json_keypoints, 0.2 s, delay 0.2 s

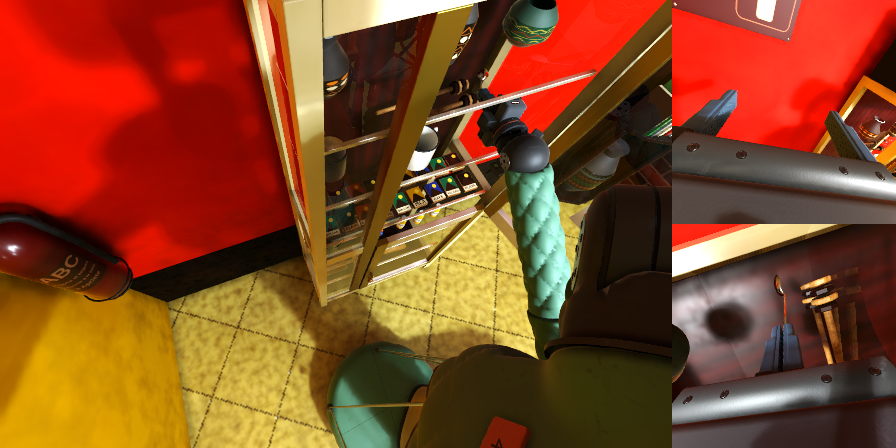R 218 -748 1183, 54 -83 -15, -5 15 -99, 2. L 808 96 1587, 45 -89 -7, -89 -46 5, 110. Camera 313 -54 1743, 15 -38 -91, -91 -41 2
{"right": {"points": [152.9, -648.4, 1201.5, 218.5, -749.2, 1194.0, 217.4, -745.9, 1172.2]}, "left": {"points": [753.4, 202.3, 1595.5, 749.8, 65.9, 1590.8, 865.3, 125.1, 1583.7]}}

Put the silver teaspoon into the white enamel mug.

{"right": {"points": [158.3, -660.5, 1217.0, 231.6, -756.0, 1212.6, 239.5, -747.0, 1196.5]}, "left": {"points": [753.4, 202.1, 1595.5, 749.8, 65.8, 1590.6, 865.4, 125.0, 1583.7]}}
